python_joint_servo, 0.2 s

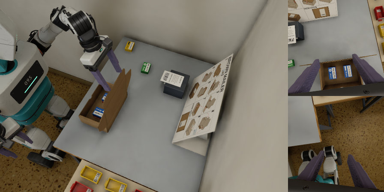R joints 148 66 -105 121 131 -108 80, 289 -275 162, 2 5 -100, -35 -94 -5, 63. L joints 135 2 -100 39 115 -103 34, 556 64 315, 34 -2 -94, -7 -100 0, 89. Torso joints 208. Base. Camera 819 -383 1010, -15 50 -85, 95 32 3
right.servo_j([2.592, 1.156, -1.832, 2.108, 2.291, -1.880, 1.394])
right.gripper.move(0.063)
left.servo_j([2.364, 0.036, -1.751, 0.684, 2.000, -1.802, 0.595])
left.gripper.move(0.089)
torso.move(0.208)
base.move(0.000, 0.000, 0.000)

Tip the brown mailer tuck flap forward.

pass
